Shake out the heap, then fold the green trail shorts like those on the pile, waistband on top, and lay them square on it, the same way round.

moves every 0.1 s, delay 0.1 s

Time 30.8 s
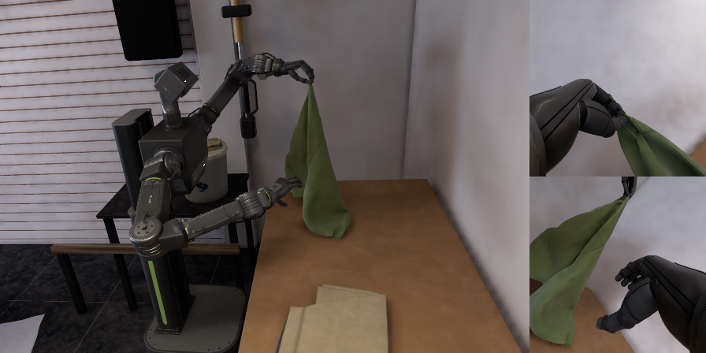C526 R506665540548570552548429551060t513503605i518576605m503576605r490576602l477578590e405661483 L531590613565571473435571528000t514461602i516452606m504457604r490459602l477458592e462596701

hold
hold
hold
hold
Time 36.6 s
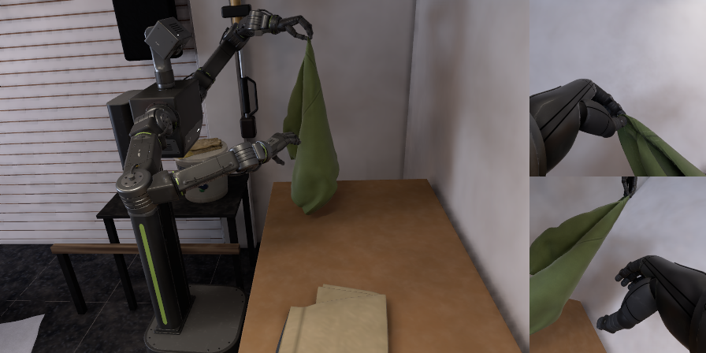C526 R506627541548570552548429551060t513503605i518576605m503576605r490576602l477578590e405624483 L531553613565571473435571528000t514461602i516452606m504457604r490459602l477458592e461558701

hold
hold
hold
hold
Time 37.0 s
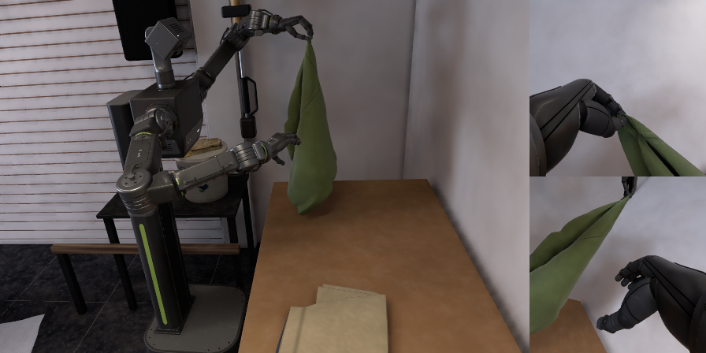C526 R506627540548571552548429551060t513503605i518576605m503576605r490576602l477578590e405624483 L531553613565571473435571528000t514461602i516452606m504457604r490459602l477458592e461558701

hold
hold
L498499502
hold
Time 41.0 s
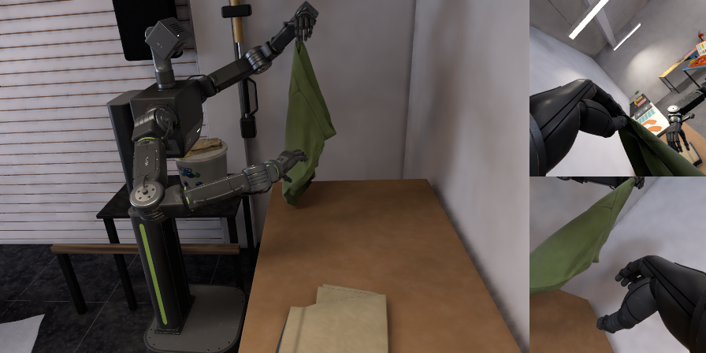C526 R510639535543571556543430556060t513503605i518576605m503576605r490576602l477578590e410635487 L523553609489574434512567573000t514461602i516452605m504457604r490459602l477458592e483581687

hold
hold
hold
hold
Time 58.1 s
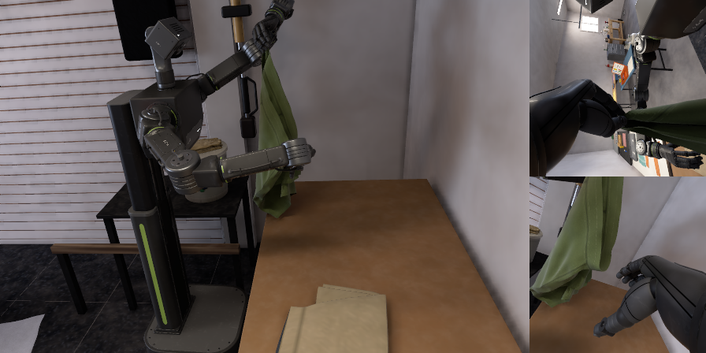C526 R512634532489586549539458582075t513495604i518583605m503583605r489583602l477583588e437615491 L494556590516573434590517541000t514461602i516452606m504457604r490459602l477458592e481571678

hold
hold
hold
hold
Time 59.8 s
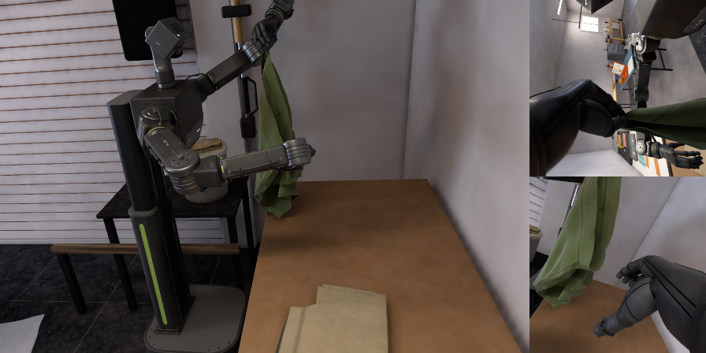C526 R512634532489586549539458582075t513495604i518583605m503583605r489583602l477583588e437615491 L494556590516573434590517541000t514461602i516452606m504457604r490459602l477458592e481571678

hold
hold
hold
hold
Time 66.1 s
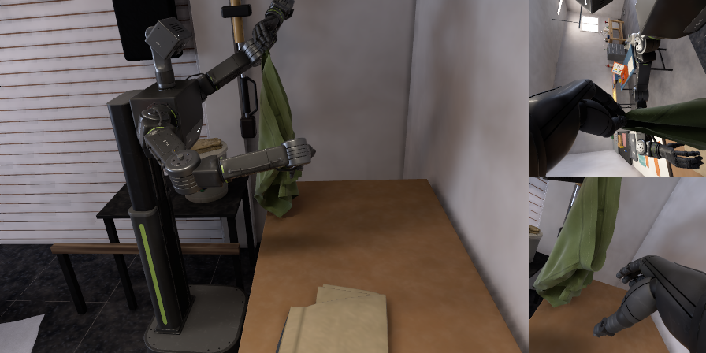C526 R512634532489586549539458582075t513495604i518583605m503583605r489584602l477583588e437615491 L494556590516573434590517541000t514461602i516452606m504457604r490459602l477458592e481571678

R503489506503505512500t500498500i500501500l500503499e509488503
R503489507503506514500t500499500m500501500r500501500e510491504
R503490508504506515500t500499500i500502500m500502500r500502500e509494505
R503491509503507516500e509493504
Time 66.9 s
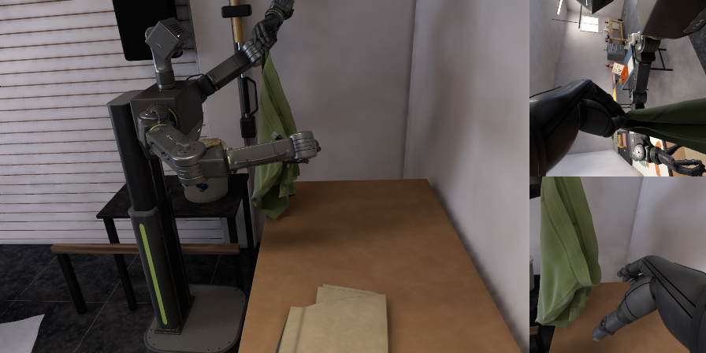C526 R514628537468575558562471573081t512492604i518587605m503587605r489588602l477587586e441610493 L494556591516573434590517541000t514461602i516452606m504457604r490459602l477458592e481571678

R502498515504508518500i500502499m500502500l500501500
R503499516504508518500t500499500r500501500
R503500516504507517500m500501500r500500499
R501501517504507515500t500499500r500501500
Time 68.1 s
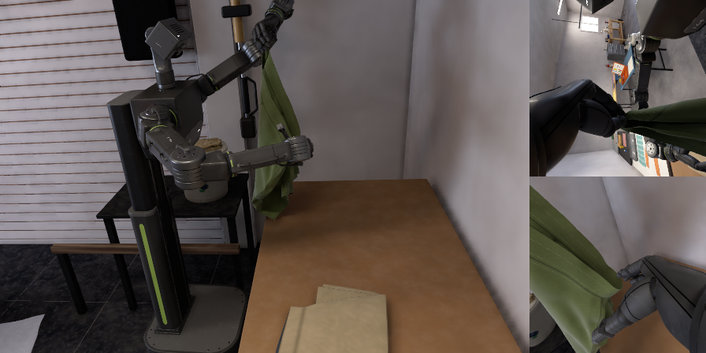C526 R509631555453550573583498555081t512489603i518585606m503589605r489591602l477586587e439613491 L494556591516573434590517541000t514461602i516452606m504457604r490459602l477458592e481571678

R494503508
hold
hold
hold
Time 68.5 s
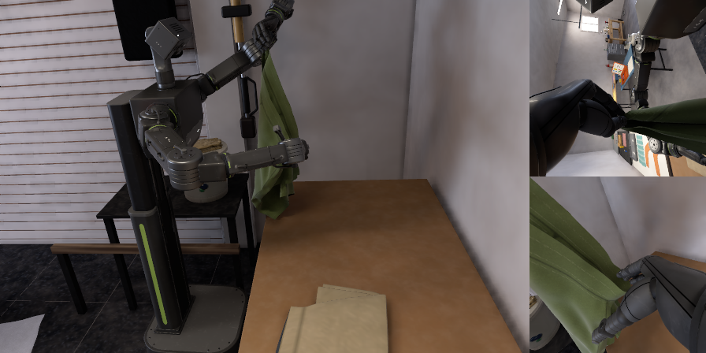C526 R507633558452547574584500554081t512489603i518585606m503589605r489591602l477586587e437613490 L494556591516573434590517541000t514461602i516452606m504457604r490459602l477458592e481571678

hold
hold
hold
hold
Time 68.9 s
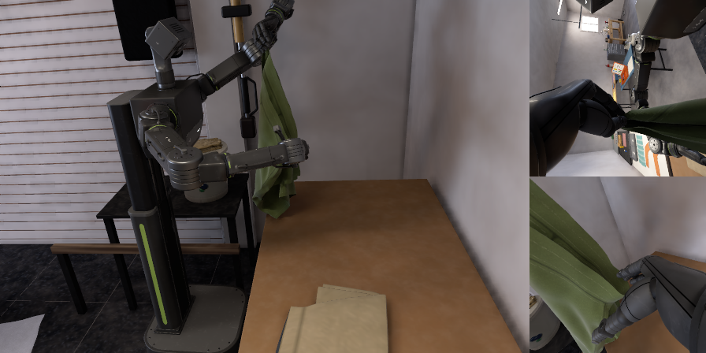C526 R507633558452547574584500554081t512489603i518585606m503589605r489591602l477586587e437613490 L494556591516573434590517541000t514461602i516452606m504457604r490459602l477458592e481571678

hold
hold
hold
hold
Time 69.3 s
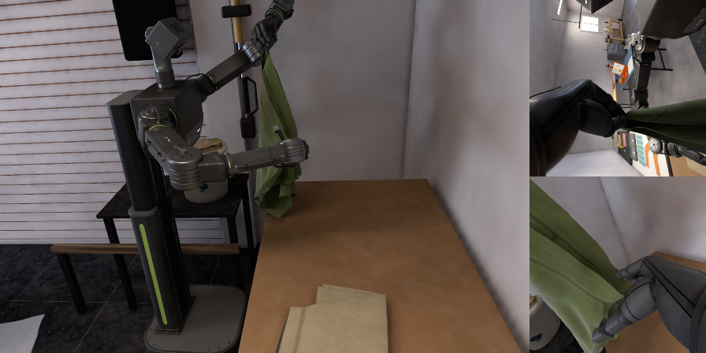C526 R507633558452547574584500554081t512489603i518585606m503589605r489591602l477586587e437613490 L494556591516573434590517541000t514461602i516452606m504457604r490459602l477458592e481571678

hold
hold
hold
hold
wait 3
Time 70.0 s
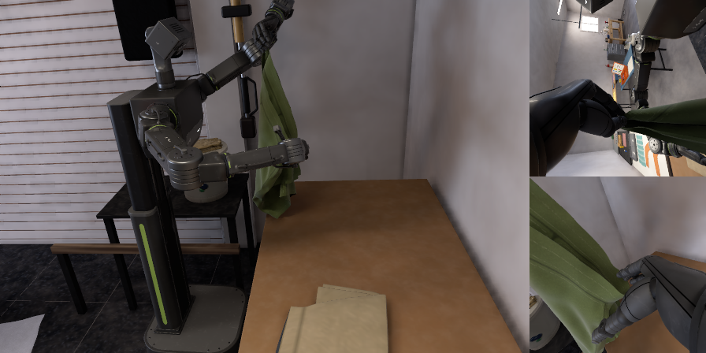C526 R507633558452547574584500554081t512489603i518585606m503589605r489591602l477586587e437613490 L494556591516573434590517541000t514461602i516452606m504457604r490459602l477458592e481571678

hold
hold
hold
hold
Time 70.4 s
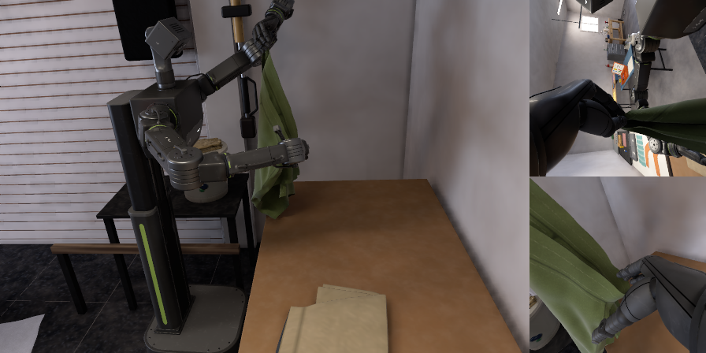C526 R507633558452547574584500554081t512489603i518585606m503589605r489591602l477586587e437613490 L494556591516573434590517541000t514461602i516452606m504457604r490459602l477458592e481571678

hold
hold
hold
hold
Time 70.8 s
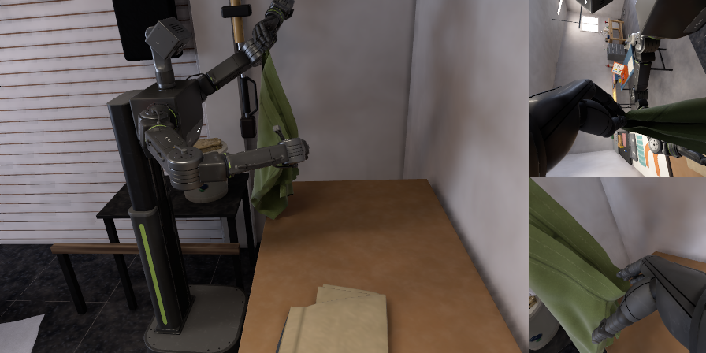C526 R507633558452547574584500554081t512489603i518585606m503589605r489591602l477586587e437613490 L494556591516573434590517541000t514461602i516452606m504457604r490459602l477458592e481571678

hold
hold
hold
hold
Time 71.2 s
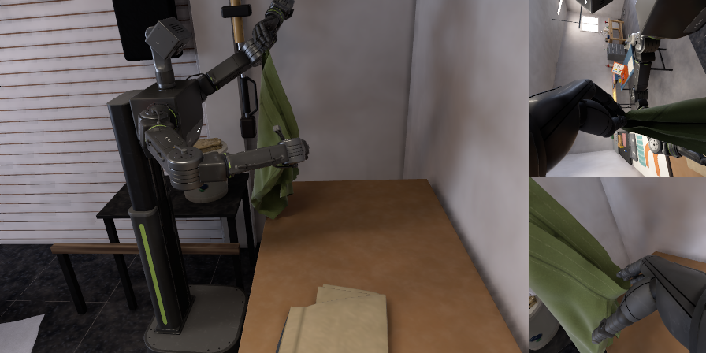C526 R507633558452547574584500554081t512489603i518585606m503589605r489591602l477586587e437613490 L494556591516573434590517541000t514461602i516452606m504457604r490459602l477458592e481571678

hold
hold
hold
hold
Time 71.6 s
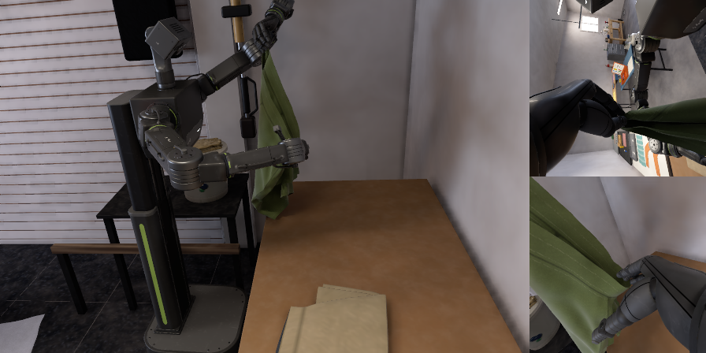C526 R507633558452547574584500554081t512489603i518585606m503589605r489591602l477586587e437613490 L494556591516573434590517541000t514461602i516452606m504457604r490459602l477458592e481571678

hold
hold
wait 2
R505499503499496500500
R512499505499491499500
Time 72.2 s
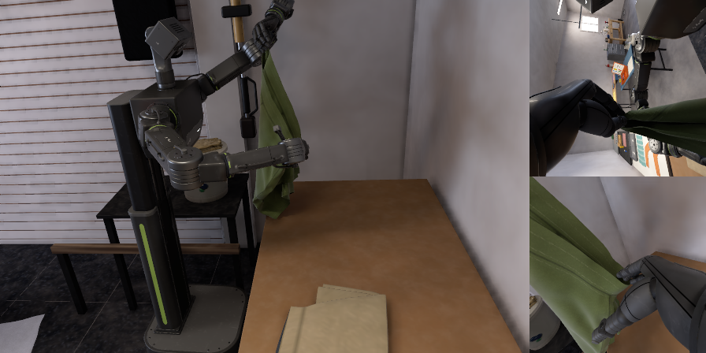C526 R507633558452547574584500554081t512489603i518585606m503589605r489591602l477586587e437613490 L494556591516573434590517541000t514461602i516452606m504457604r490459602l477458592e481571678

R519500510499488499500
R523501515498487499500 L500499502
R522503520498488499500
R518504524498489499500
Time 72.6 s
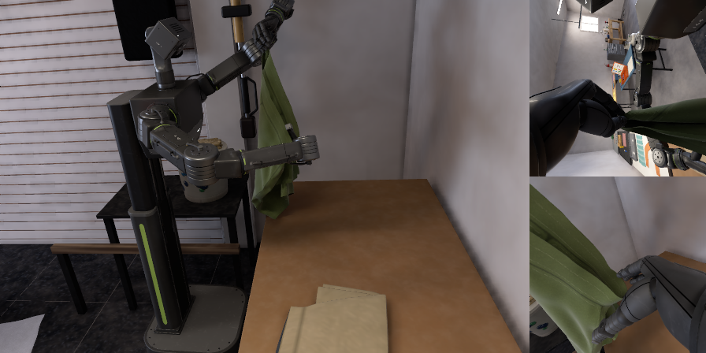C526 R513633561443549566576500565081t512489603i518585606m503589605r489591602l477586587e447613497 L495556590516573434590517541000t514461602i516452606m504457604r490459602l477458592e481571678

R507506524499492499500
R495507522
R484508518
R478508514
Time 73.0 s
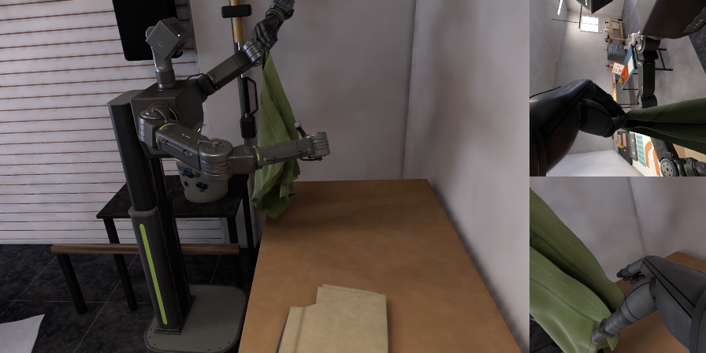C526 R515636569438550560570500572081t512489603i518585606m503589605r489591602l477586587e455614505 L495556591516573434590517541000t514461602i516452606m504457604r490459602l477458592e481571678

R482505508
R489502504
Re499497499
hold
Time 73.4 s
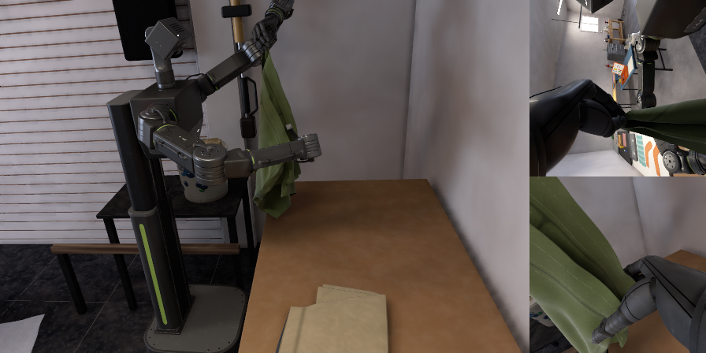C526 R510638571438550560570500572081t512489603i518585606m503589605r489591602l477586587e452616502 L494556590516573434590517541000t514461602i516452606m504457604r490459602l477458592e481571678

hold
hold
hold
hold
hold
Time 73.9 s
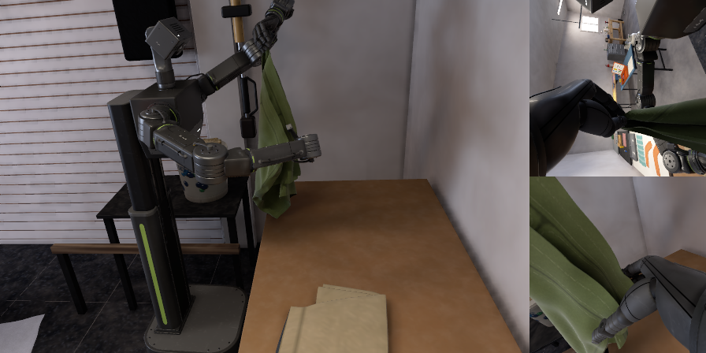C526 R510638571438550560570500572081t512489603i518585606m503589605r489591602l477586587e452615501 L494556591516573434590517541000t514461602i516452606m504457604r490459602l477458592e481571678

hold
hold
R499500501
hold
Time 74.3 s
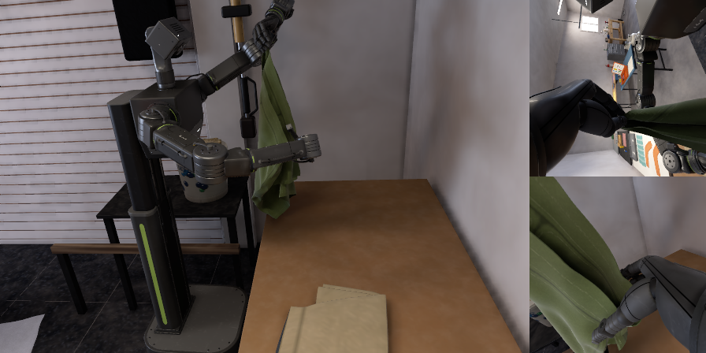C526 R510638571438550560570500572081t512489603i518585606m503589605r489591602l477586587e452615501 L495556591516573434590517541000t514461602i516452606m504457604r490459602l477458592e481571678

hold
hold
hold
hold
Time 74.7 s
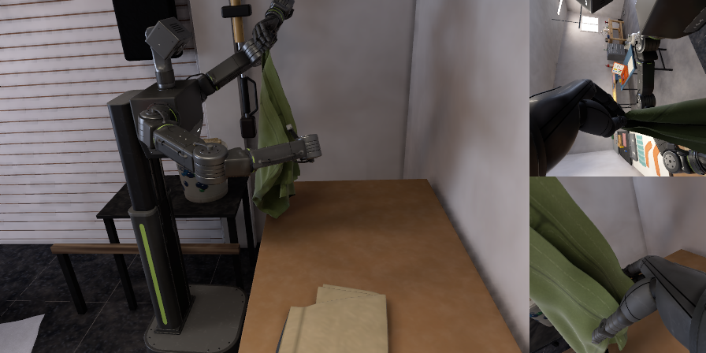C526 R510638571438550560570500572081t512489603i518585606m503589605r489591602l477586587e452615501 L494556591516573434590517541000t514461602i516452606m504457604r490459602l477458592e481571678

hold
hold
hold
hold
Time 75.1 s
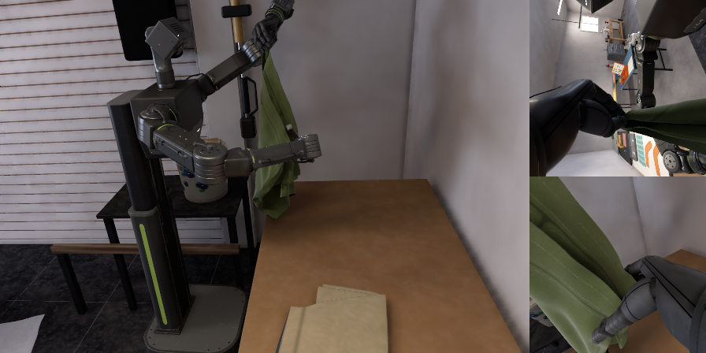C526 R510638571438550560570500572081t512489603i518585606m503589605r489591602l477586587e452615501 L494556591516573434590517541000t514461602i516452606m504457604r490459602l477458592e481571678

hold
hold
hold
hold
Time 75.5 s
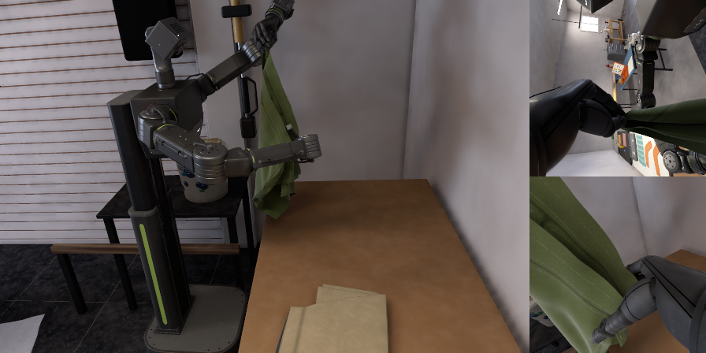C526 R510638571438550560570500572081t512489603i518585606m503589605r489591602l477586587e452615501 L494556591516573434590517541000t514461602i516452606m504457604r490459602l477458592e481571678

hold
hold
hold
hold
hold
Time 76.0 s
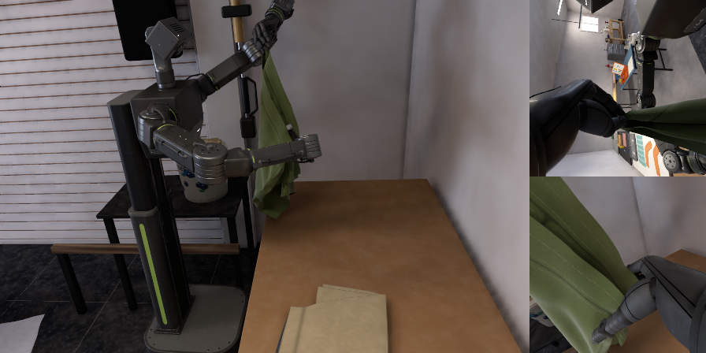C526 R510638571438550560570500572081t512489603i518585606m503589605r489591602l477586587e452615501 L494556591516573434590517541000t514461602i516452606m504457604r490459602l477458592e481571678

hold
hold
hold
hold
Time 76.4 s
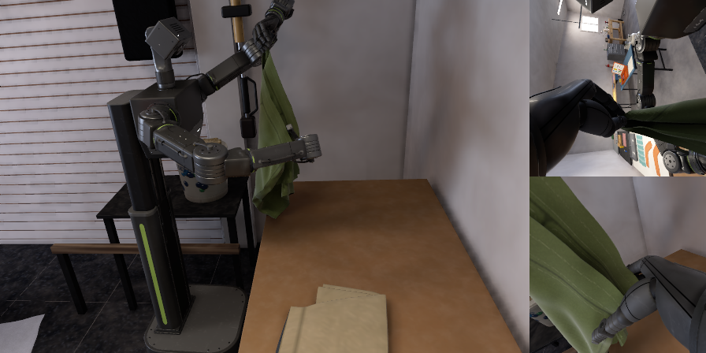C526 R510638571438550560570500572081t512489603i518585606m503589605r489591602l477586587e452615501 L494556591516573434590517541000t514461602i516452606m504457604r490459602l477458592e481571678

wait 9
Rt500505501i500498500m500495500r500495500l500497501
Ri500498500
Rt500505501m500495500r500496500
Rt500508501m500499500r500498500
R498499502t500503500i500506498m500498500l499498501
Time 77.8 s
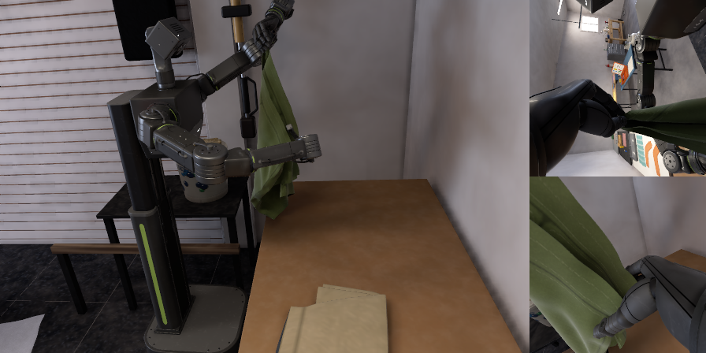C526 R510638571438550560570500572075t512494604i518580607m503585605r489586602l477581589e452615501 L494556591516573434590517541000t514461602i516452606m504457604r490459602l477458592e481571678

Rt500505500i500500498m500495500r500496500
Ri500497499r500496500
Ri500498499m500495500r500496500
Rt500501500i500498499r500496500
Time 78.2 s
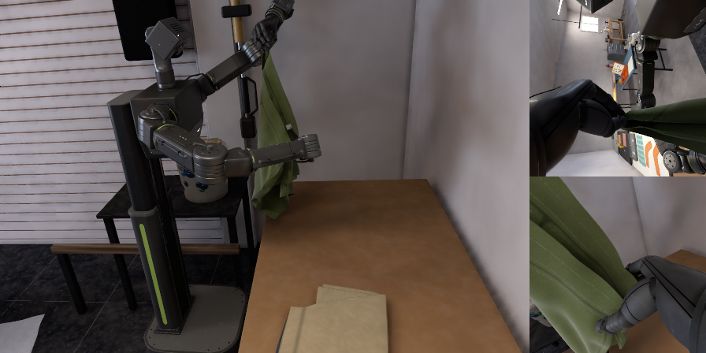C526 R510638571438550560570500572066t512500605i517579606m503580605r489582602l477578591e452615501 L494556591516573434590517541000t514461602i516452606m504457604r490459602l477458592e481571678

Rt500508500i500499500
Rt500502500m500498500r500499500l500497501
R498499501t500504500i500496500m500495500r500495500l500495501
Rt500503500i500497500m500495500l500496501
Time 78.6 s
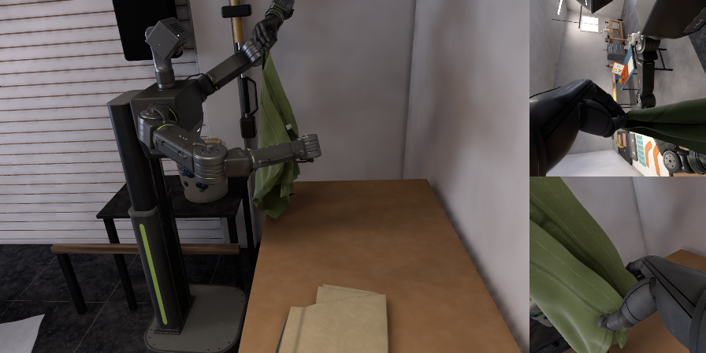C526 R510638571438550560570500572059t512505605i517577606m503577605r489578602l477576591e452615501 L494556591516573434590517541000t514461602i516452606m504457604r490459602l477458592e481571678

Rt500503500i500497500m500495500r500495500
Rt500501500i500501500m500499500r500497500
Rt501509500i500495500m500498500
Rt500501500i500499500m500499500
Rt500503500i500499500m500498500r500496500l499500499
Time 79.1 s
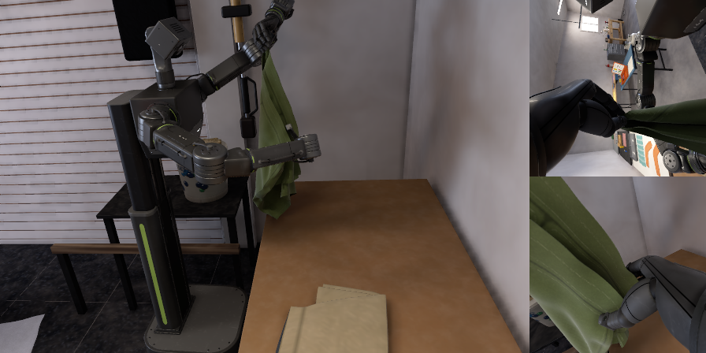C526 R510638571438550560570500572051t513509605i517573606m503572605r490572602l477570593e452615501 L494556591516573434590517541000t514461602i516452606m504457604r490459602l477458592e481571678

Rt500509499i500496500m500495500r500493500l499497499
R498499502t500503500i500496500r500496500l500501499
Ri500496500m500495500r500497500l500502498
Ri500496500l500500499
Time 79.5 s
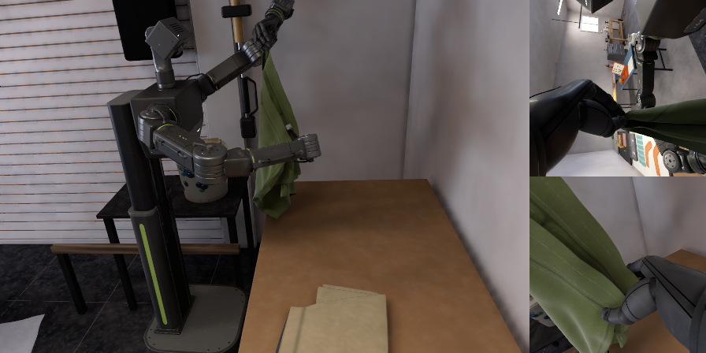C526 R510638571438550560570500572039t513516604i517569606m504567605r490567602l477568593e452615501 L494556591516573434590517541000t514461602i516452606m504457604r490459602l477458592e481571678

Rt500508499r500496500l500494500
Rt501518496i500492499m500496499r500496500l500494500
Rt502526492i500488497m500493498r500495500l500495500
Rt502520493i500488497m500493498r500495500l500496500
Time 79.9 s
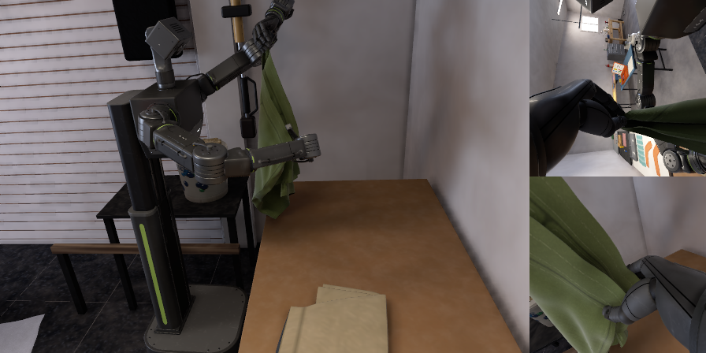C526 R510638572438550560570500572029t513522604i517564605m504564605r490563602l477565592e452615501 L494556591516573434590517541000t514461602i516452606m504457604r490459602l477458592e481571678

Rt501512496i500491498m500494499r500495500l500495500
Rm500495499r500495500l500495500
Rt500504500i500495500m500495500r500495500l500495500
Rt500505499l500496500
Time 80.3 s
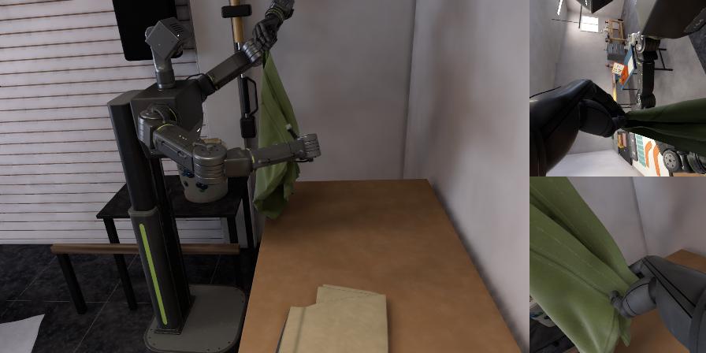C526 R510638572438550560570500572001t514540598i517553603m504555603r490557602l477559592e452615501 L494556591516573434590517541000t514461602i516452606m504457604r490459602l477458592e481571678

Rt500506498i500493498m500496500r500497500l500496500
Rt500508497i500492498m500495499r500497500l500497500
Rr500497500l500497500
Ri500491498r500497500
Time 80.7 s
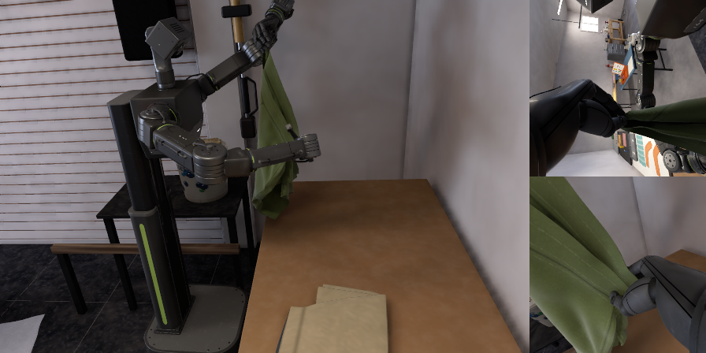C526 R510638572438550560570500572000t515540599i518553604m503553604r490553602l477554592e452615501 L494556591516573434590517541000t514461602i516452606m504457604r490459602l477458592e481571678

Rt500509496i499491497m500495499l500498500
Ri499490497r500498500
Rt500510496
Rm501494498l500499500
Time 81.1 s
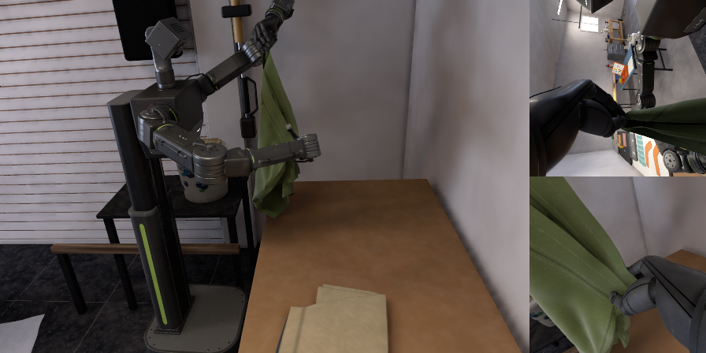C526 R510638572438550560570500572000t514540600i517553605m503552605r490550602l477551592e452615501 L494556591516573434590517541000t514461602i516452606m504457604r490459602l477458592e481571678

Rt501511495i500489496r500499500l500498500
hold
Rr500499500
hold
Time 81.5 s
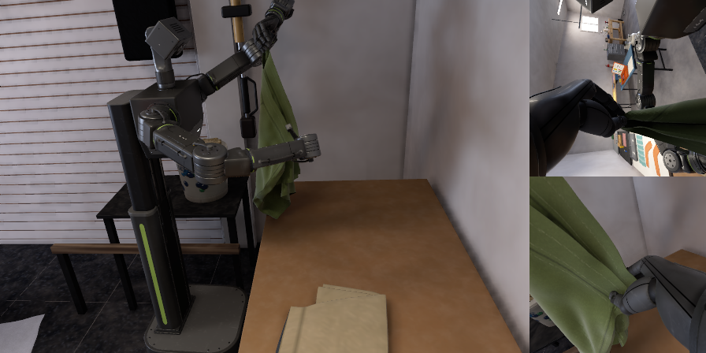C526 R510638572438550560570500572000t515541600i517553605m504552605r490549603l477550592e452615501 L494556591516573434590517541000t514461602i516452606m504457604r490459602l477458592e481571678

hold
hold
hold
hold
hold
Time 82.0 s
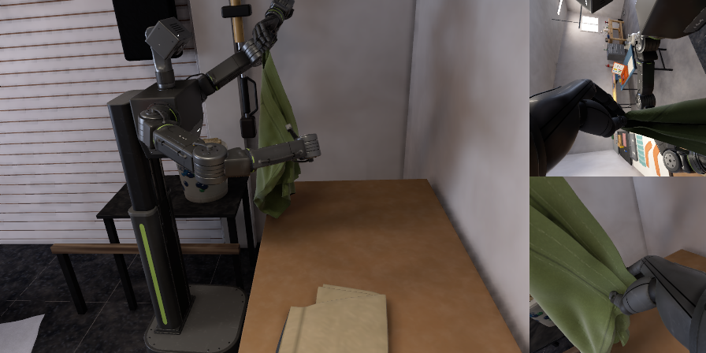C526 R510638572438550560570500572000t515541600i517553605m504552605r490548602l477549592e452615501 L494556591516573434590517541000t514461602i516452606m504457604r490459602l477458592e481571678

hold
hold
hold
hold
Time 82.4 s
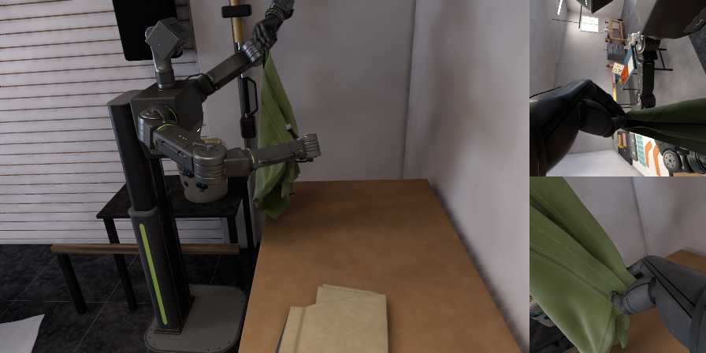C526 R510638572438550560570500572000t515541600i517553605m504552605r490548602l477549592e452615501 L494556591516573434590517541000t514461602i516452606m504457604r490459602l477458592e481571678

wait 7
R501496499499502498500 L498499505501496502500
R503493497498503496500 L498499509501493504500
R504490495497504494500 L499499513502490506500
R504489495497504493500 L499498515502489507500
R504489494497505493500 L499499515503488508500
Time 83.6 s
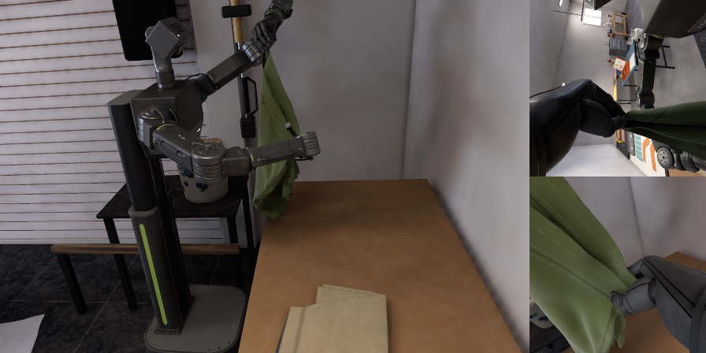C526 R511636570441553561572499570000t515541600i517553605m504552605r490548602l477549592e451614500 L494556593517574436586520547000t514461602i516452606m504457604r490459602l477458592e480571681

R504489493497505493500 L500499515503487508500
R504488493497505493500 L500500515503487508500
R503486493497505492500 L501499516503486508500e491497520
R503486493497506492500 L500500518503486509500
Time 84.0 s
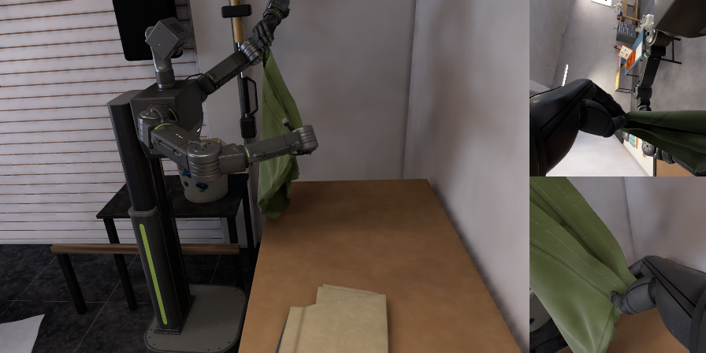C526 R513633568450560562575495566000t515541600i517553605m504552605r490548602l477549592e449612498 L495556598519578441576526560000t514461602i516452606m504457604r490459602l477458592e478571688

R501485493497506491500 L501500518503485509500
R500484493497506491500 L501500519503485510500
R499483493497506491500 L502500519504484510500
R498483493496506491500 L502501519502484510500
